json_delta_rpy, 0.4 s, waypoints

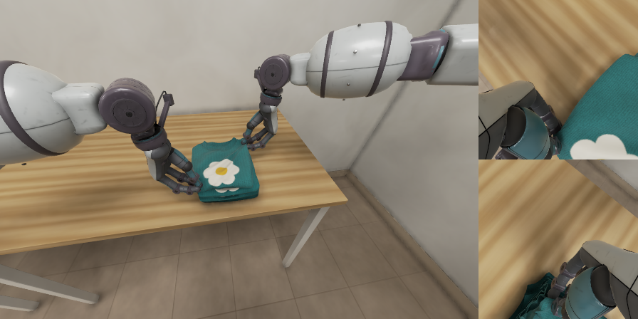R 739 -127 893, -2 71 -71, 3 -71 -71, 0, tips 20 52 151, 33 67 153, 5 67 154. L 577 53 886, -14 -69 -71, -15 -69 71, 0, tips 15 -57 150, 29 -69 156, 5 -64 153. Base. Head -10 42. Camera 257 -14 1249, 73 -13 -67, -17 -98 0

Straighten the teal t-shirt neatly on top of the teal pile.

{"right": {"position": {"x": 4.1, "y": -7.6, "z": 0.6}, "rotation": {"roll": 1.9, "pitch": 0.5, "yaw": 0.1}, "thumb": {"thumb_x": 5.1, "thumb_y": 28.0, "thumb_z": -13.0}, "index": {"index_x": -3.7, "index_y": -18.3, "index_z": -8.7}, "middle": {"middle_x": 1.1, "middle_y": -9.2, "middle_z": -4.3}}, "left": {"position": {"x": 1.7, "y": -4.9, "z": 0.2}, "thumb": {"thumb_x": 9.8, "thumb_y": -24.2, "thumb_z": -11.3}, "index": {"index_x": -0.5, "index_y": 24.9, "index_z": -11.3}, "middle": {"middle_x": 1.8, "middle_y": 9.2, "middle_z": -4.6}}}
